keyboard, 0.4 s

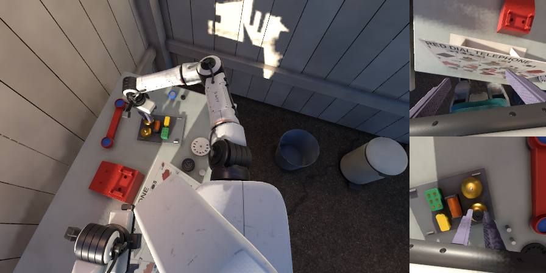R -275 1011 483, 0 100 0, -88 0 48, 24. L -200 740 -22, 0 100 0, 3 0 100, 128. Base. Camera 1058, -1 93 36, 100 1 0

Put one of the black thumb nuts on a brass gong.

R> a1 e39 x24
